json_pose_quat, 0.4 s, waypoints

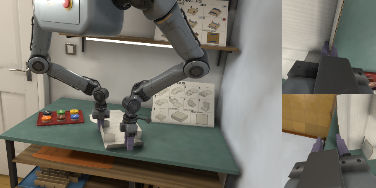R 209 -98 53, 0 -1 -100, 58 82 0, 43. L 280 178 14, 0 0 -100, -82 58 0, 6. Base. Camera -521 -678 603, 77 56 -30, 61 -79 8
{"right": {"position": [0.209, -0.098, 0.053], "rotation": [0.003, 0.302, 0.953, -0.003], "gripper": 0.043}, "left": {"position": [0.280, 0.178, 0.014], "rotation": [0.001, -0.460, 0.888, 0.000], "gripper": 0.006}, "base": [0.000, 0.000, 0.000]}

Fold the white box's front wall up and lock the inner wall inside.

{"right": {"position": [0.207, -0.123, 0.044], "rotation": [0.003, 0.303, 0.953, 0.002], "gripper": 0.044}, "left": {"position": [0.278, 0.176, 0.012], "rotation": [0.000, -0.458, 0.889, 0.000], "gripper": 0.005}}
